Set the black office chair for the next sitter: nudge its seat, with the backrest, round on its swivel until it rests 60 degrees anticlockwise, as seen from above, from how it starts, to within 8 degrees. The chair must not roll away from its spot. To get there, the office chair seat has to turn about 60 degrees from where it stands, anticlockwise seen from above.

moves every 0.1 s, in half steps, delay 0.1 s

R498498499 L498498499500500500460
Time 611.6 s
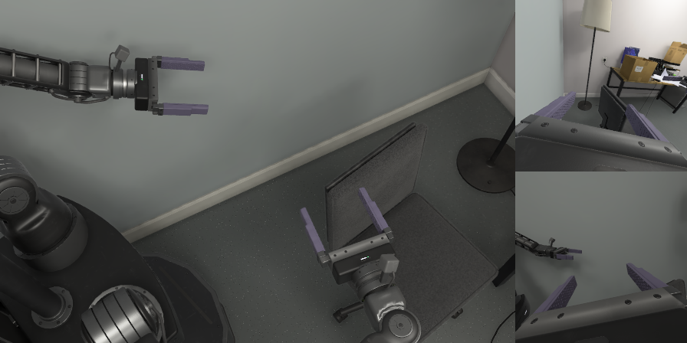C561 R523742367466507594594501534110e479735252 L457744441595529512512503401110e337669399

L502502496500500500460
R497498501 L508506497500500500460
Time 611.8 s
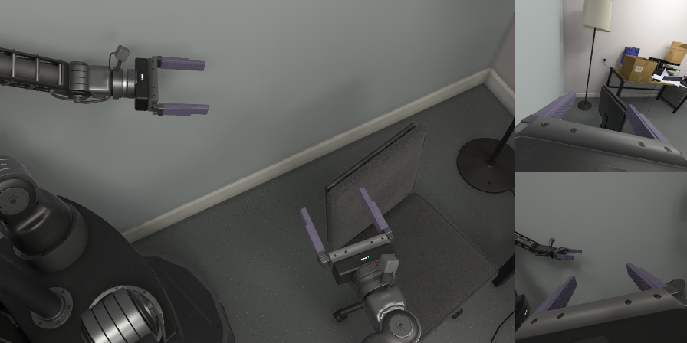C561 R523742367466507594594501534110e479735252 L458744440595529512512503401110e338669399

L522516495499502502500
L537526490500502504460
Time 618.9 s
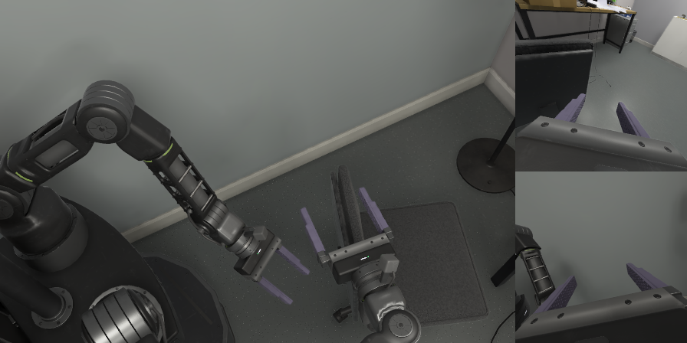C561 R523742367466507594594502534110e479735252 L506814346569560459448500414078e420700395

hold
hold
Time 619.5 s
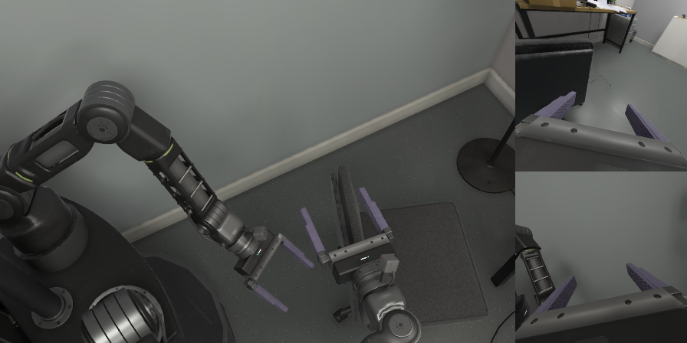C561 R523742367466507594594502534110e479735252 L506814346568560458448500414109e420701395

hold
hold
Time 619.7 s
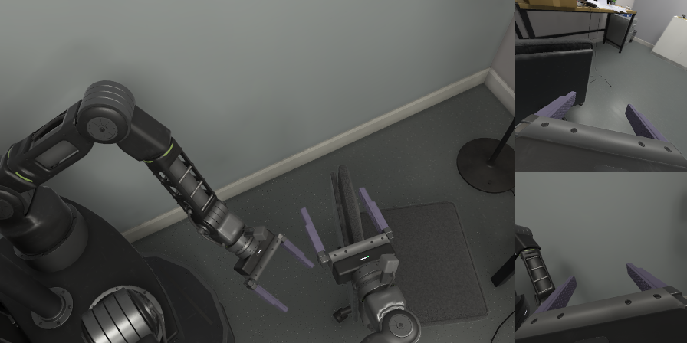C561 R523742367466507594594502534110e479735252 L506814346568560458448500414109e420701395

hold
hold
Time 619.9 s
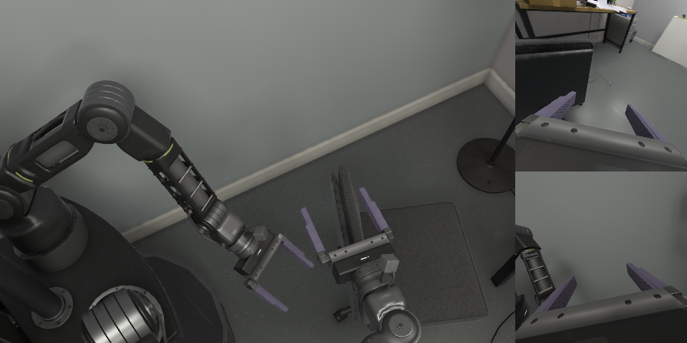C561 R523742367466507594594502534110e479735252 L506814346568560458448500414109e420701395

hold
hold
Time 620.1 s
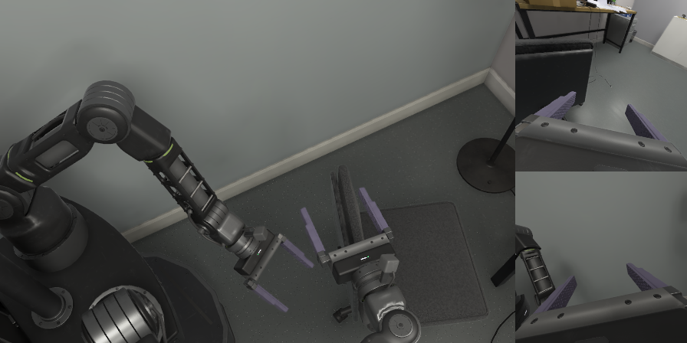C561 R523742367466507594594502534110e479735252 L506814346568560458448500414109e420701395

done
